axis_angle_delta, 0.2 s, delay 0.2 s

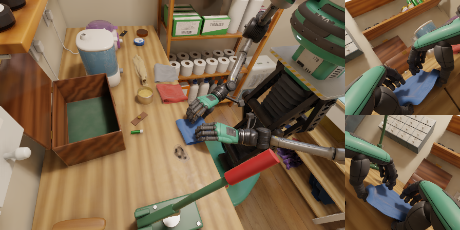R 369 -32 16, 58 31 -75, 70 27 66, 51, tips 15 13 125, 21 80 126, 4 78 125, -13 78 122, -27 80 109. L 367 41 17, 58 -32 -75, -70 27 -66, 49, tips 15 -15 125, 21 -79 125, 4 -80 125, -12 -79 122, -27 -80 109. Base. Camera 649 362 614, -24 -58 -78, -96 27 10

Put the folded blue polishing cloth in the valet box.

right position: -0.3 -0.2 0.5; rotation: -0.32 0.95 0.01 2.1; gripper: 3.6; thumb: 0.0 0.7 0.0; index: 0.0 -1.0 0.0; middle: 0.0 -0.8 0.0; ring: 0.0 -0.8 0.0; little: 0.0 -0.6 0.0
left position: -0.5 0.1 0.4; rotation: 0.34 0.94 -0.01 1.9; gripper: 3.5; thumb: -0.1 -0.7 0.0; index: 0.0 0.9 0.0; middle: 0.0 0.8 0.0; ring: 0.0 0.8 0.0; little: 0.0 0.8 0.0
base: 0.0 0.0 0.0
